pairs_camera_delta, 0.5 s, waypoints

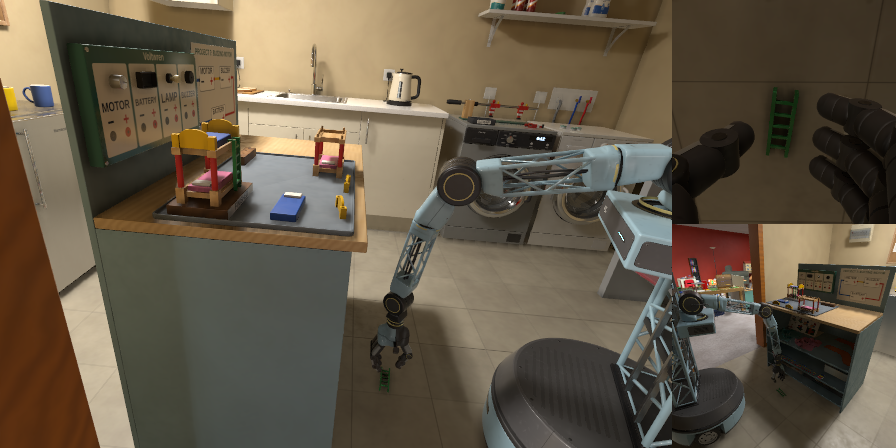R 196 512 1357, -6 91 40, -99 -10 7, 49, tips 0 -37 176, 30 35 178, 0 35 179, -30 35 178. Base. Camera 1139, 8 -91 -40

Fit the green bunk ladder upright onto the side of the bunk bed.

position x=-7 y=+81 z=+37 rotation rx=+0.1 ry=+0.3 rz=+0.7 grip=+1 thumb thumb_x=+0 thumb_y=+0 thumb_z=+0 index index_x=+0 index_y=+1 index_z=+0 middle middle_x=+0 middle_y=+0 middle_z=+0 ring ring_x=+0 ring_y=+0 ring_z=+0 | base forward=+0 left=+0 turn_left=+0.0
